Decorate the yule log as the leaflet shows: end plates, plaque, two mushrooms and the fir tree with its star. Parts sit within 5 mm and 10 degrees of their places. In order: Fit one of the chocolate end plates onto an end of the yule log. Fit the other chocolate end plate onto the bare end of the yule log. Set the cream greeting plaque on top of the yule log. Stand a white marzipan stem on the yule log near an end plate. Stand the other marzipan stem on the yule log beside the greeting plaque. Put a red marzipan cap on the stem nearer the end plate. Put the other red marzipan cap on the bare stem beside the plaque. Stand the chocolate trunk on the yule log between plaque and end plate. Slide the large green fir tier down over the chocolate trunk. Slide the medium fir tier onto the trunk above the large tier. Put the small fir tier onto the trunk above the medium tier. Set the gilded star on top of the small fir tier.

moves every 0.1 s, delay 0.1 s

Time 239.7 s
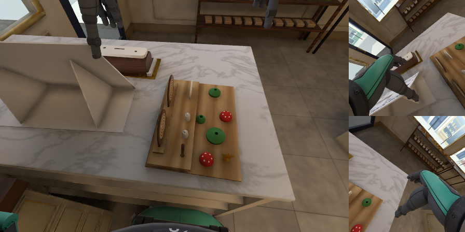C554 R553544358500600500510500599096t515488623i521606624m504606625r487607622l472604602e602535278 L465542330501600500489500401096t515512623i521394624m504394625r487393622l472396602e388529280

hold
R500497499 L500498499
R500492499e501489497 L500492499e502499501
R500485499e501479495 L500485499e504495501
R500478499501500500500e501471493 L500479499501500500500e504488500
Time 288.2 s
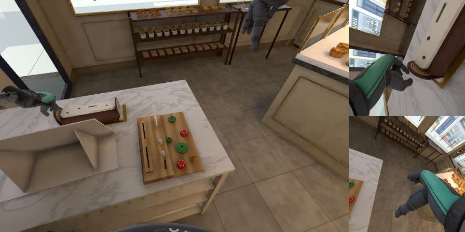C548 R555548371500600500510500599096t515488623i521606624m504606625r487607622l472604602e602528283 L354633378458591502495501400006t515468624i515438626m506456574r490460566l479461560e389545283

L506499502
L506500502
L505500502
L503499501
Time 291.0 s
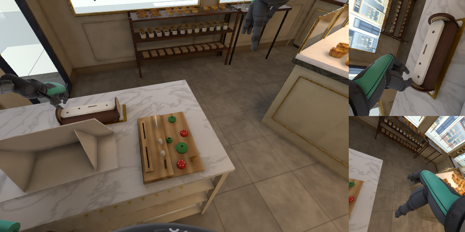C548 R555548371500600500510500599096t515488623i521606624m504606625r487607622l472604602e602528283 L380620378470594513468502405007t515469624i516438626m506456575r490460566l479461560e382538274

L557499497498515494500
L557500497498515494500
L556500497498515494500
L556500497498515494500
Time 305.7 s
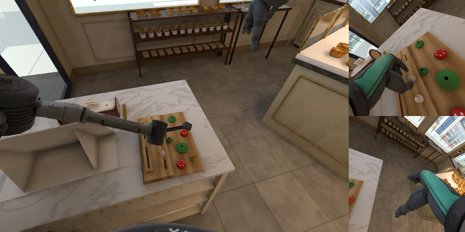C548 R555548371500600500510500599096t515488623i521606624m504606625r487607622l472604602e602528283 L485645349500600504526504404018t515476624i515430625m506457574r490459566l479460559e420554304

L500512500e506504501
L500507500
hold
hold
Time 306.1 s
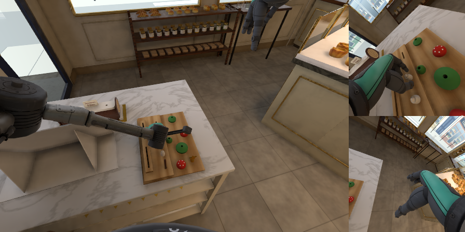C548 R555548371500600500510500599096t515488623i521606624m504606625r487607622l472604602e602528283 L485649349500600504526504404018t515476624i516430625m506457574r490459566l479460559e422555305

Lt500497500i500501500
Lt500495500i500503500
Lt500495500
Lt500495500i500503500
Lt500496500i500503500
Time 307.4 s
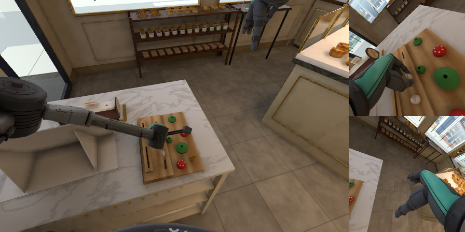C548 R555548371500600500510500599096t515488623i521606624m504606625r487607622l472604602e602528283 L485649349500600504526504404008t515471625i516440626m506457574r490459566l479460559e422555305

Lt500492498i500504498m500500498r500500499l500500499
L500498499m500500497r500500497l500500497
L500489500t500494499
L498476501m500500497r500500497
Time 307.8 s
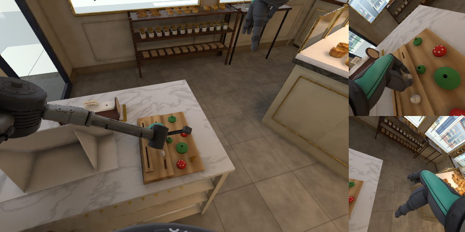C548 R555548371500600500510500599096t515488623i521606624m504606625r487607622l472604602e602528283 L485647349500600504526504404005t515469624i516440625m506456572r490459563l478460557e421555305

L492463503i501505499m500500497r500500497l501499498
L483455504m500500497l501499498e475473495
L471456507500499500500t501494498i501506498m500500497r500500497l501499498e468471490
L461462511t501492498i501507498m500500497l500500498e463473484
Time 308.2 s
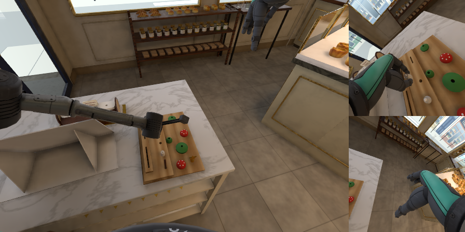C548 R554548371500600500510500599096t515488623i521606624m504606625r487607622l472604602e602529283 L478631351500600505527504404005t515469624i516440625m506456568r490459560l479459555e412545303

L453472513t501491497i501508497m500500497r500499497l500500498e461481478
L449478515t501490497i501509497m500500497l500500498e461483474
L447483515m500500497r500499498l500499498
L446487516m500499498r500499498
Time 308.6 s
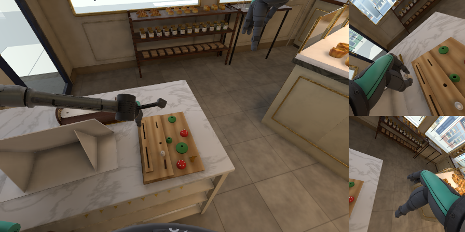C548 R555548371500600500510500599096t515488623i521606624m504606625r487607622l472604602e602529283 L458621357500600505527504404004t515468624i516441625m507456565r490459557l478459552e397538293

L445490516t501489497i502510497m500499498
L444492516r500499499
L444495516t501488497i502511497r500499499e480496475
L444496517e484496478
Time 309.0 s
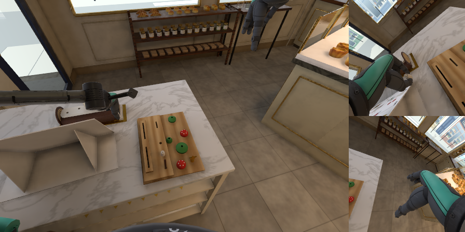C548 R555548371500600500510500599096t515488623i521606624m504606625r487607622l472604602e602529283 L436618363500600505527504404005t515468624i516441625m507455563r490458556l478458551e386537281

L445497516i501511496e487497481
L445498516e489497483
L444500516
L444499517
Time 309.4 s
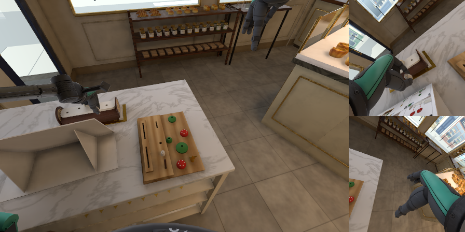C548 R555548371500600500510500599096t515488623i521606624m504606625r487607622l472604602e602528283 L413617369500600505527505404004t515468624i516441625m507455563r490457556l478458551e382535275

L444500517
L444501517
L444504516
L445507516
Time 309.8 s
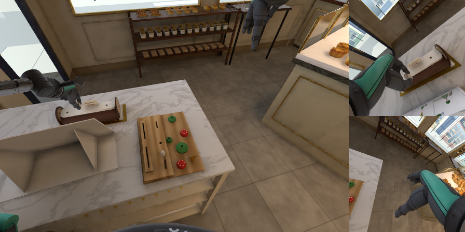C548 R555548371500600500510500599096t515488623i521606624m504606625r487607622l472604602e602528283 L391618376500600504527504404004t515468624i516441625m507455563r490457556l478458551e382536274

L447514515e509504515
L453520514501500501500
L468524510
L484524505
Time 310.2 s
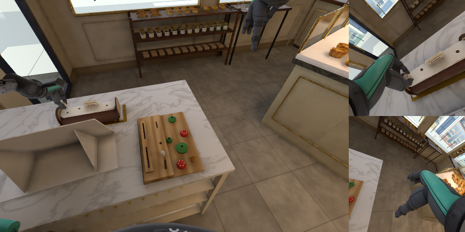C548 R555548371500600500510500599096t515488623i521606624m504606625r487607622l472604602e602529283 L372626381500600505527505404004t515468624i516441625m507455563r490457556l478458551e386540280

L496516501
hold
hold
hold
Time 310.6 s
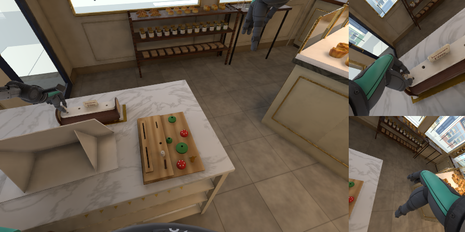C548 R555548371500600500510500599096t515488623i521606624m504606625r487607622l472604602e602529283 L371630381499600505527505404004t515468624i516441625m507455563r490457556l478458551e387542282

hold
hold
L500501500501500500500
L501502500502500501500
L501503500502500501500
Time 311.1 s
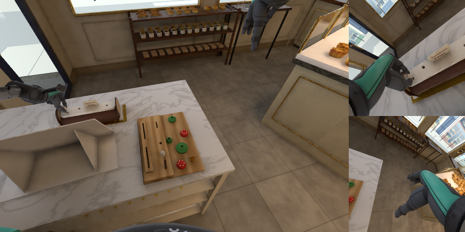C548 R555548371500600500510500599096t515488623i521606624m504606625r487607622l472604602e602529283 L371630381499600506527506404004t515468624i516441625m507455563r490457556l478458551e387542282

hold
L500502500
L500502500
L500502500
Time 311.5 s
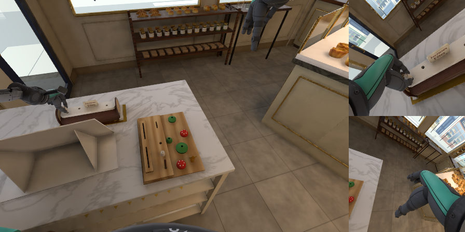C548 R555548371500600500510500599096t515488623i521606624m504606625r487607622l472604602e602529283 L371631382498600508527508404004t515468624i516441625m507455563r490457556l478458551e387543282

L500502499
L500503499
L500504499
L500504500
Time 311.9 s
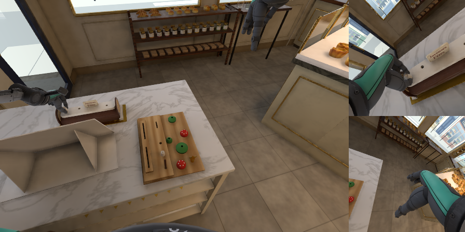C548 R555548371500600500510500599096t515488623i521606624m504606625r487607622l472604602e602529283 L371632382498600507527508404004t515468624i516441625m507455563r490457556l478458551e388543282

L500503500
L500503500
L500502500
hold
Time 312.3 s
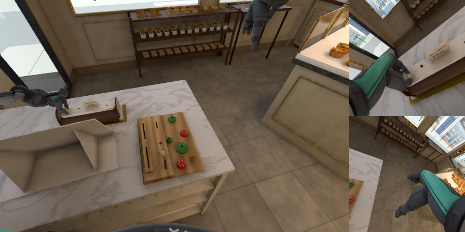C548 R555548371500600500510500599096t515488623i521606624m504606625r487607622l472604602e602529283 L371634382498600508527508404004t515468624i516441625m507455563r490457556l478458551e388544283

L500501500
hold
hold
hold
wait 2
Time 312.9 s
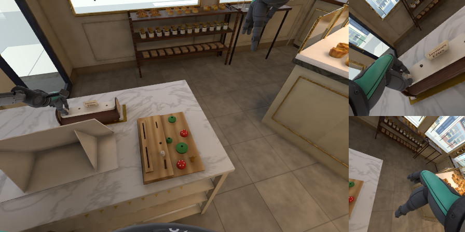C548 R555548371500600500510500599096t515488623i521606624m504606625r487607622l472604602e602529283 L371634382498600508527508404004t515468624i516441625m507455563r490457556l478458551e388544283

hold
L499500500
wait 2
L500500500
Lt501491498i501508498
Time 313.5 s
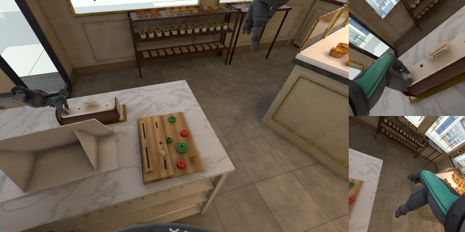C548 R555548371500600500510500599096t515488623i521606624m504606625r487607622l472604602e602529283 L371634382498600508527508404004t515468624i516441625m507455563r490457556l478458551e388544283

Lt500497499i500503499
Lt500501500i500499500
Lt500501500i500499500
Lt500502500i500498500
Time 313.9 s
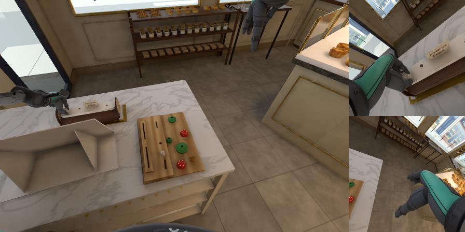C548 R555548371500600500510500599096t515488623i521606624m504606625r487607622l472604602e602529283 L371634382498600508527508404007t515469624i516439625m507455563r490457556l478458551e388544283

Lt500502500i500498500
Lt500505500i499494500m500500502r500501501l500501501
Lt500505500r500503503l500501504
Lt500503500i499495500m500501507r500502506l500501503
Lm500501504l501501506
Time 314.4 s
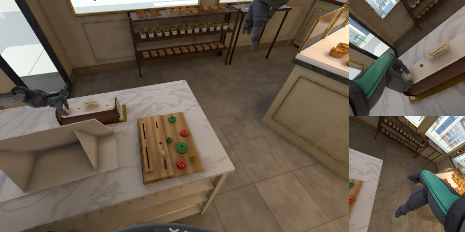C548 R555548371500600500510500599096t515488623i521606624m504606625r487607622l472604602e602529283 L371634382498600507527508404015t515474624i515434625m507455564r490459558l478459553e388544283

Lm500501507r500500503l501501504
Lm500500505r500500502l501501504
L500497500m500500505r500500502
L500488500r500500502
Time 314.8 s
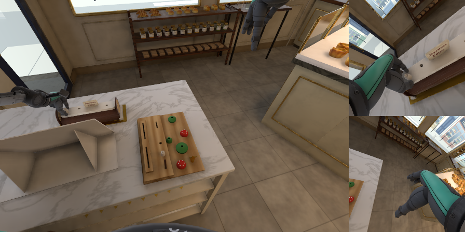C548 R555548371500600500510500599096t515488623i521606624m504606625r487607622l472604602e602529283 L371634382498600507527508404015t515475624i515432625m507457572r490460562l479461558e388544283

L502478500t500502500i500498500r500500502l500500501
L513470498r500500502
L528469496r500500502
L542477494
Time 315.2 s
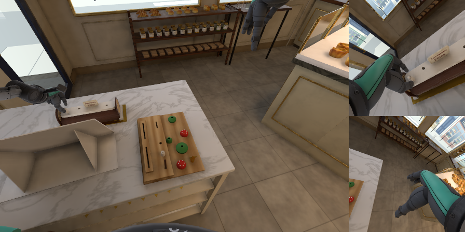C548 R555548371500600500510500599096t515488623i521606624m504606625r487607622l472604602e602529283 L374625381498600508527508404018t515476624i515430625m507456574r490460565l479461559e385539278

L551487493
L556496491
L557499490499501499500
L556500488
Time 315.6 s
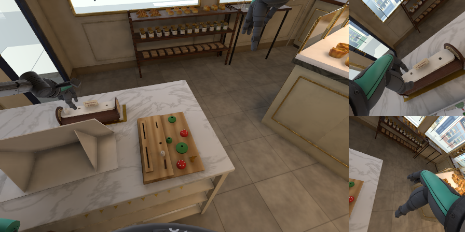C548 R555548371500600500510500599096t515488623i521606624m504606625r487607622l472604602e602529283 L394620379498600508527508404018t515476624i515430625m507456574r490460566l479461560e383538276

L555500486
L555500484
L554500483e507499511
L553500482
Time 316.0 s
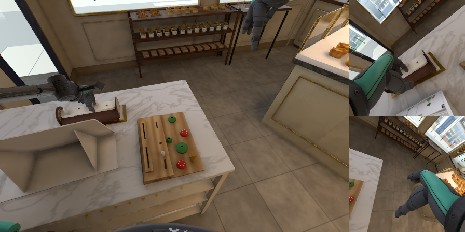C548 R555548371500600500510500599096t515488623i521606624m504606625r487607622l472604602e602529283 L417620373499600507526507404018t515476624i515430625m507456574r490460566l479461560e385539279

L553499481499500500500
L552500479
L552500477e512500516
L551501475499500499500
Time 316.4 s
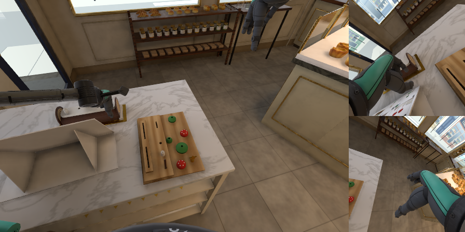C548 R555548371500600500510500599096t515488623i521606624m504606625r487607622l472604602e602529283 L438620365499600506526507404018t515477624i515430625m507456574r490460566l479461560e389539285

L550502475
L549503473
L549505472
L547507471e525507521
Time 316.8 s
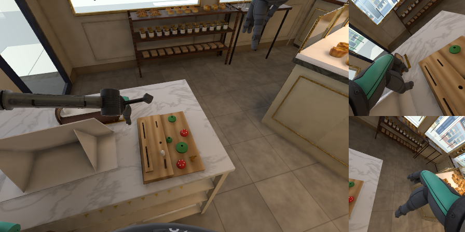C548 R555547371500600500510500599096t515488623i521606624m504606625r487607622l472604602e602528283 L458620355499600506527506404018t515477624i515430625m507456574r490460566l479461560e396541292

L546511470e529508522
L544515469e530512520
L542521469499501500500e532518518
L536527473e532520515
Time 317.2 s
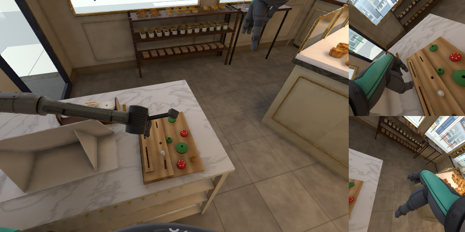C548 R554548371500600500510500599096t515488623i521606624m504606625r487607622l472604602e602529283 L477626343500600505527505404018t515477624i515430625m507456574r490460566l479461560e408547300

L529532477
L518531485
L509526492
L503515498
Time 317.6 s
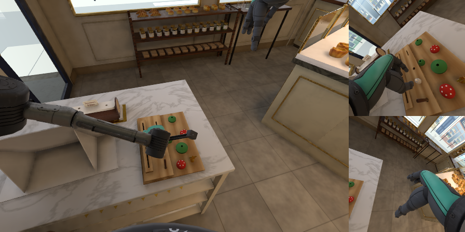C548 R555548371500600500510500599096t515488623i521606624m504606625r487607622l472604602e602528283 L488638335499600505526505404018t515477624i515430625m507456574r490460566l479461560e418555303

hold
L500500500
hold
hold
L499505500499499499500
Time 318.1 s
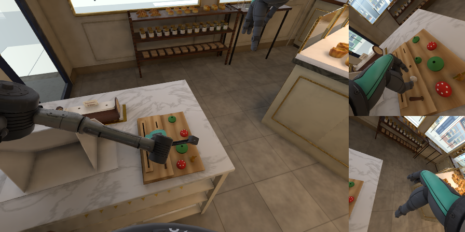C548 R555548371500600500510500599096t515488623i521606624m504606625r487607622l472604602e602528283 L488641335500600505526505404018t515477624i515430625m507456574r490460566l479461560e418556303

L499510500
L499514500499499500500
L500514500
L500513500e505504501
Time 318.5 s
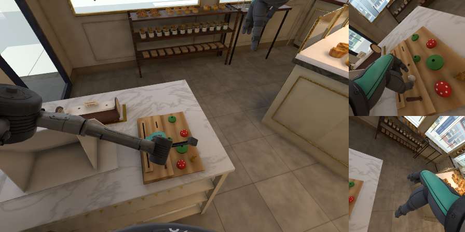C548 R555548371500600500510500599096t515488623i521606624m504606625r487607622l472604602e602528283 L488646335500600503527503404018t515477624i515430625m507456574r490460566l479461560e419558303

L501510499
L501505500
hold
hold
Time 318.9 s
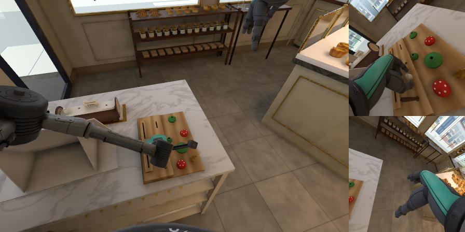C548 R555548371500600500510500599096t515488623i521606624m504606625r487607622l472604602e602528283 L488649335500600503527503404018t515477624i515430625m507456574r490460566l479461560e421559303

Lt500497500i500502500
Lt500494500i500505500
hold
Lt500495500i500505500
Lt500496500i500505500
